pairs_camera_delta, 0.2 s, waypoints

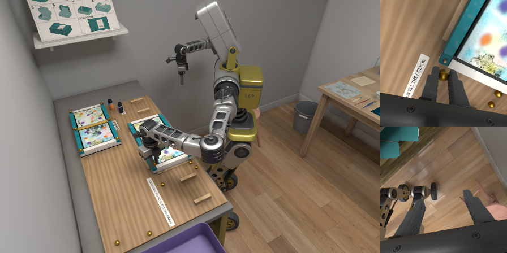R -55 -310 1656, 1 77 63, -6 -63 77, 66. L -166 167 1144, 1 77 64, 74 -43 51, 17. Base. Camera 944, -1 -77 -63

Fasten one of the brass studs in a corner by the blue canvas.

R: position x=+0 y=+0 z=-1 rotation rx=+0.0 ry=-0.4 rz=-0.4 | L: position x=-6 y=+7 z=+16 grip=-17 | base forward=+0 left=+0 turn_left=+0.0
